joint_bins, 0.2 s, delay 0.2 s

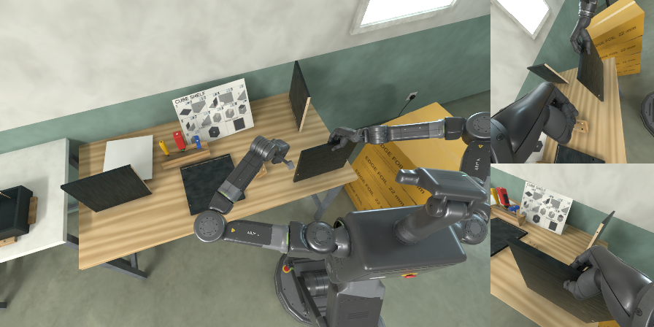R joints 114 29 -124 109 62 -27 89, 477 3 1044, -8 37 -93, 94 33 5, 8, tips 15 31 124, 21 55 125, 4 54 125, -12 52 121, -27 50 109. L joints 89 80 -72 123 100 -67 -1, 375 270 1122, 0 0 -100, -71 71 0, 0, tips 21 -44 80, 17 -48 125, 6 -44 74, -10 -40 67, -22 -39 59. Torso joints 358. Base. Camera -165 449 2033, 51 -3 -86, -9 -100 -2

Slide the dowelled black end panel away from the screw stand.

123 129 129 127 122 128 130 0 128 128 128 128 128 128 128 128 128 128 128 128 128 128 128 128 128 128 128 128 128 128 0 128 128 128 128 128 128 128 128 128 128 128 128 128 128 128 128 128 128 128
